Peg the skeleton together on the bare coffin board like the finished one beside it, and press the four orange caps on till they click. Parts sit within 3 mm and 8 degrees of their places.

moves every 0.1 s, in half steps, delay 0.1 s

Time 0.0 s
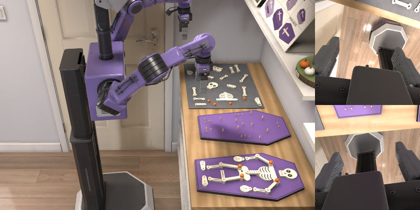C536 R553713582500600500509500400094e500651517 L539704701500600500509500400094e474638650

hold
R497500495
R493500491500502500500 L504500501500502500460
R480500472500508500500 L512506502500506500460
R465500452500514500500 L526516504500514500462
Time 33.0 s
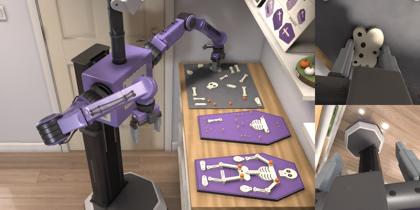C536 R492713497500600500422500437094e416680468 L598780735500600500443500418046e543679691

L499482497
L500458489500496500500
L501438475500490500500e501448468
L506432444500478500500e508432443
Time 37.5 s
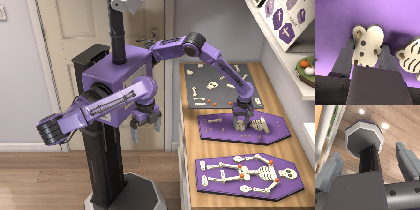C536 R492713497500600500422500437094e416680468 L608778588500600500600500497045e545670602

L500502500500500500509
hold
hold
L499498502
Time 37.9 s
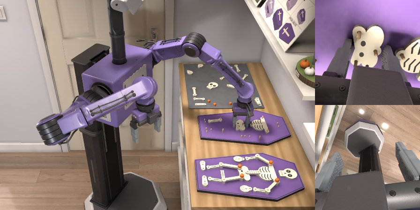C536 R492713497500600500422500437094e416680468 L608778588500600500600500497054e545670601

L500490500
L500480500
L499460502500502500500
L493444506500506500477
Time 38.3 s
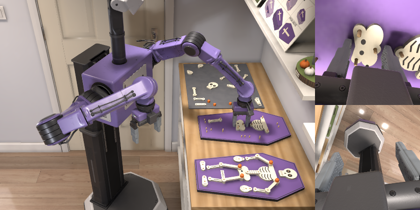C536 R492713497500600500422500437094e416680468 L608776588500600500600500497054e544669602

L480444520500518500500
L465456538500532500500
L442474564500556500500
L425488583500576500500
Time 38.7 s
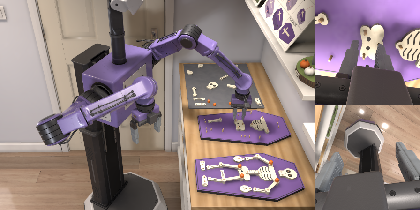C536 R492713497500600500422500437094e416680468 L603767594501600500598499479031e539658606

L408498600502590501500
L401500606502598501500
L397500611502600501500
L397500611501602503500
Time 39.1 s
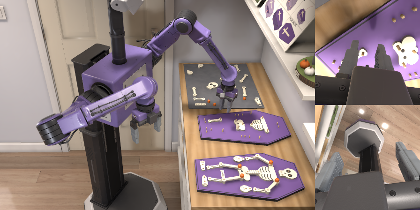C536 R492713497500600500422500437094e416680468 L586766612501600500571499429031e534646620

L398506609501600503500
L401514606501598503500
L415526592502584501500
L430534574502568501500
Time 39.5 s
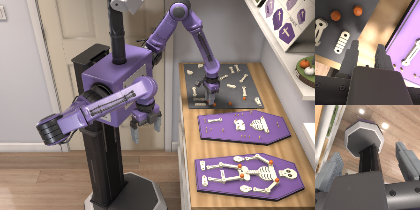C536 R492713497500600500422500437094e416680468 L571768629500600499525499403031e530640634

L454530549502544501500
L474522529502526501500
L490510511
L496504505
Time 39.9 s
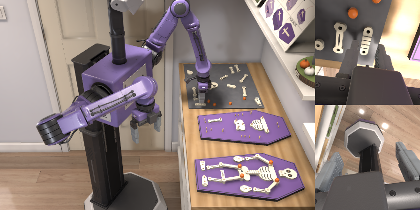C536 R492713497500600500422500437094e416680468 L563773637500600500498500400031e531640643

hold
hold
hold
L502510501
L502520501
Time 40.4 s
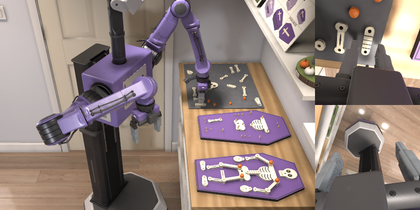C536 R492713497500600500422500437094e416680468 L562773637500600500498500400031e531640643

L502528501
L502530501
L502528501
L500522500
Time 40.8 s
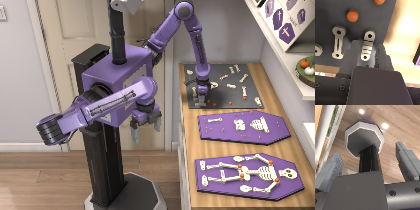C536 R492713497500600500422500437094e416680468 L563778637500600500498500400031e535643642

L500512500
L500506500500500500469
hold
hold
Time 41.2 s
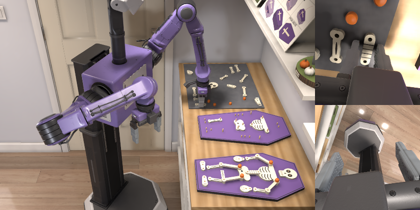C536 R492713497500600500422500437094e416680468 L563780637500600500498500400016e538645642

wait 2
L500492500
L500482500
L507458494
L516440485
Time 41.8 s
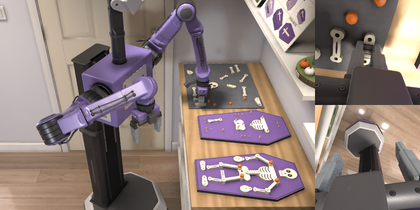C536 R492713497500600500422500437094e416680468 L563779637500600500498500400016e537644642

L538434465
L561444446
L586466423
L602486410
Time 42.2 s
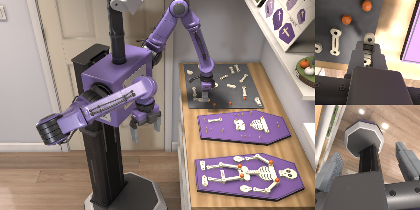C536 R492713497500600500422500437094e416680468 L568768632500600500498500400016e530639641

L609498402
L611500400498498499500
L611500400
L611500400
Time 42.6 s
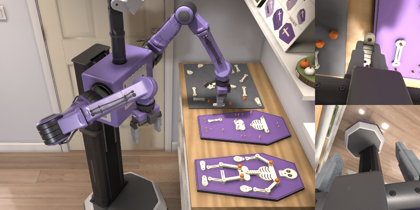C536 R492713497500600500422500437094e416680468 L589766614499600501498501400016e540648629

L611502400
L607504405
L592510417
L575516434
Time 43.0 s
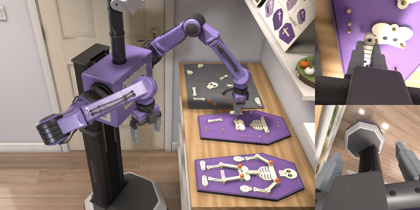C536 R492713497500600500422500437094e416680468 L606767598499600501499501400016e548657622

L550516457
L530514477
L512510492
L504506500
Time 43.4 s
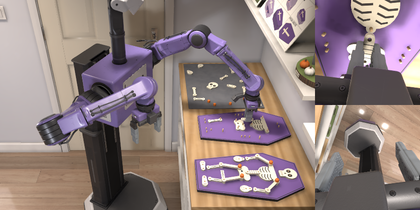C536 R492713497500600500422500437094e416680468 L617769589500600500499500400016e553668617

L502504501
hold
hold
hold
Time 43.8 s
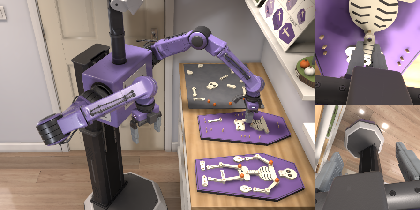C536 R492713497500600500422500437094e416680468 L617770589500600500499500400016e554669617

L499508502500498500500
L499516502
L500522500
L500522500
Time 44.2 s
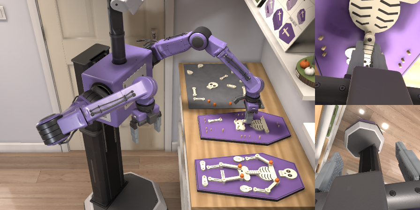C536 R492713497500600500422500437094e416680468 L617772589500600500499500400016e554669617

L500522500
L498522499
L500514500
hold
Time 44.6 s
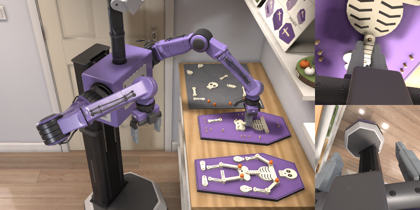C536 R492713497500600500422500437094e416680468 L617776589500600500499500400016e555672616

hold
L500502500500500500510
L500502500500500500508
hold
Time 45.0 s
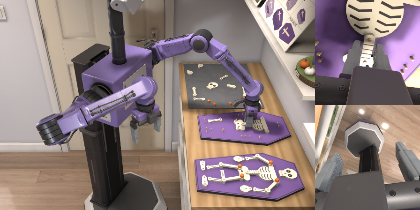C536 R492713497500600500422500437094e416680468 L617776589500600500499500400024e555672616

hold
L500498500
L500492500
L499482502
L499464504
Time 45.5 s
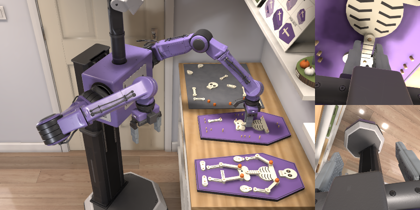C536 R492713497500600500422500437094e416680468 L617776589500600500499500400024e555672616

L497448509500498500524
L492450527500494500500
L484464554500490500500
L475484591500484500500
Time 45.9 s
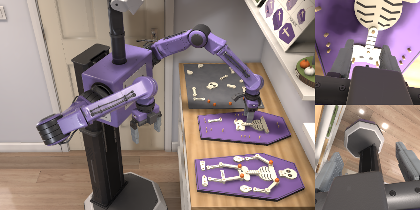C536 R492713497500600500422500437094e416680468 L617768591500600500502500400048e553667618

L466494622500478500500
L459500645500474500500
L455500656499472502500e480454582
L454500660499472502500e480460584
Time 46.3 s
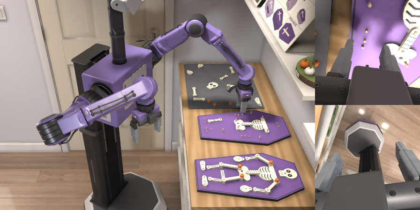C536 R492713497500600500422500437094e416680468 L611767613501600500515500401048e549658627

L454500660501472503500e478466583
L456500661502470501500
L455500662502470501500
L455500662502470501500
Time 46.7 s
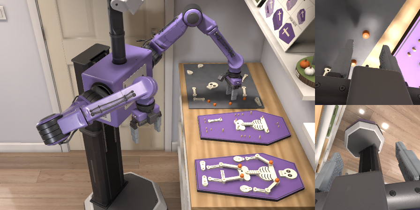C536 R492713497500600500422500437094e416680468 L602767644500600499534499406048e544650646

L455500662502472501500
L455500662502470501500
L455500662502470501500
L455500662502470501500
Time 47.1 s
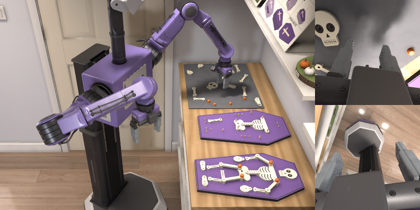C536 R492713497500600500422500437094e416680468 L595767669500600499549499413048e541649656

L455500662502472501500e482510561
L454500664502472501500e495516543
L454498664502470501500e509522529
L456498665502470501500e518530526
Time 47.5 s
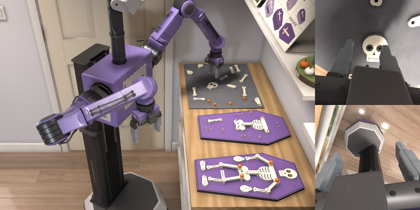C536 R492713497500600500422500437094e416680468 L585767701500600499565499424048e538651669

L457498663502470501500e518536537
L458504661503472499500e519548547
L458510655503474499500
L463522636503476499500
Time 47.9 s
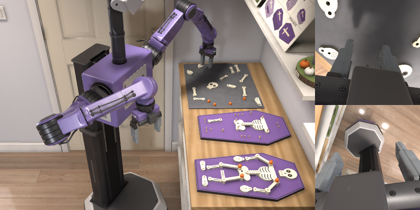C536 R492713497500600500422500437094e416680468 L579767726500600499576499435048e540656675

L471530609502480501500e507560556
L480530572502486501500e511550534
L489520541e514534514
L496510516
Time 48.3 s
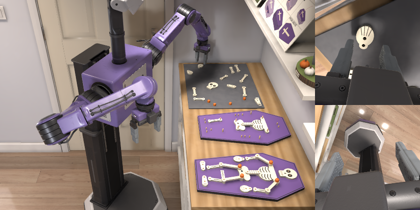C536 R492713497500600500422500437094e416680468 L574773745500600499583499445048e542668685

hold
hold
hold
hold
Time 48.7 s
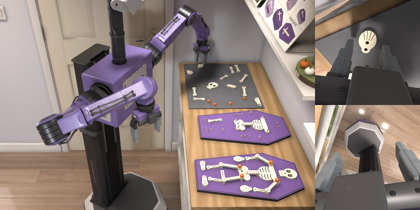C536 R492713497500600500422500437094e416680468 L573773745500600500583500445048e542669685

L501508503
L501516503
L501526503500498500500
L501530503
L502528501
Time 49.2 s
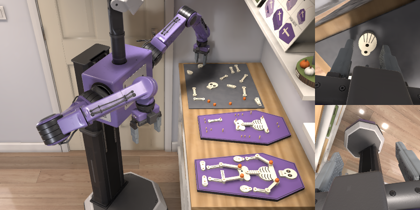C536 R492713497500600500422500437094e416680468 L574776745500600500584500445048e543671686

L502520501
L500512500
L500506500500500500460
L500502500500500500460
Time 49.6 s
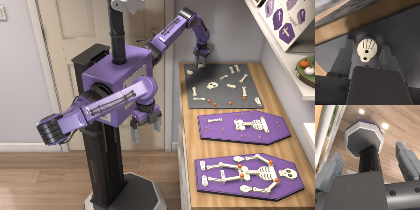C536 R492713497500600500422500437094e416680468 L574780746500600500584500446048e543673687

L500502500500500500460
L500500500500500500490
L500500500500500500490
L500494500500500500490
L501482498500502500500
L503458492500506500500
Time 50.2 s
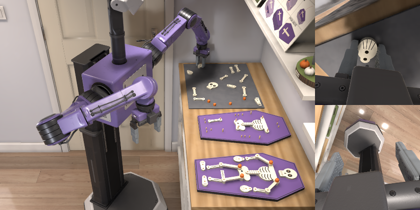C536 R492713497500600500422500437094e416680468 L574780746500600500584500446033e543673687

L504438482500514500500
L507434464500532500500
L511446440500552500500
L516466421500570500500
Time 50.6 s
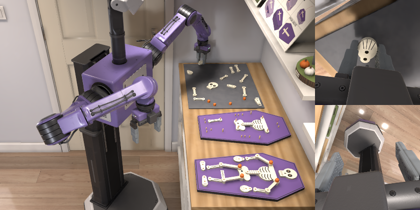C536 R492713497500600500422500437094e416680468 L575771743500600500579500439033e542666683

L524484406500582500500e500456449
L525496398499588502500e502462449
L526500395499592502500e500466455
L526500395499592502500
